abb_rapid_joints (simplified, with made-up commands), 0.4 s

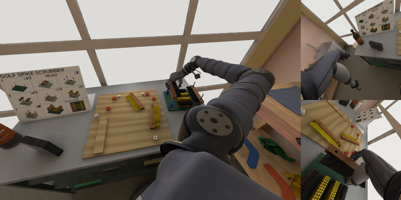R joints 88 108 -98 80 129 -64 -85, 334 -647 143, 9 -10 -99, 74 67 0, 58, tips 15 9 124, 24 82 125, 7 82 125, -10 43 56, -22 42 51. L joints 4 118 36 118 110 -79 43, 401 303 462, 0 0 -100, -100 0 0, 96, tips 15 12 123, 21 -106 124, 4 -106 125, -13 -107 122, -28 -104 102. Torso joints 777. Base. Head -52 44. Camera 100 -65 604, 44 -57 -70, -79 -61 0
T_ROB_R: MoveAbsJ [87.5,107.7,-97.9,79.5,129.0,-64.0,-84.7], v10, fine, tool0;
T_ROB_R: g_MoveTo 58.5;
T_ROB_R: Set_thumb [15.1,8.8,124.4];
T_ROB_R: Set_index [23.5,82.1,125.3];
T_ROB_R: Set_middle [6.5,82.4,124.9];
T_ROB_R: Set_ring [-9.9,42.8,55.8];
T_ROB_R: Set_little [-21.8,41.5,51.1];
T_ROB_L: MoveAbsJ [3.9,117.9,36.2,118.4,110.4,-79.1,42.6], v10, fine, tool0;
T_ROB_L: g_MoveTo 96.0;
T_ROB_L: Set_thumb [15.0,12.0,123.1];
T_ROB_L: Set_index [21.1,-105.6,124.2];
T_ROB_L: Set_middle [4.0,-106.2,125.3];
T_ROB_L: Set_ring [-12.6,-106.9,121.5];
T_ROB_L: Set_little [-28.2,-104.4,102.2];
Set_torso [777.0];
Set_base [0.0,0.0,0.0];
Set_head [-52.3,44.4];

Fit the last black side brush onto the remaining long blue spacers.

T_ROB_R: MoveAbsJ [87.5,107.4,-99.3,79.2,129.8,-63.0,-85.7], v30, fine, tool0;
T_ROB_R: g_MoveTo 43.7;
T_ROB_R: Set_thumb [16.1,27.5,122.4];
T_ROB_R: Set_index [22.6,71.4,124.3];
T_ROB_R: Set_middle [6.3,74.5,123.7];
T_ROB_R: Set_ring [-10.0,43.1,55.7];
T_ROB_R: Set_little [-21.3,41.1,51.5];
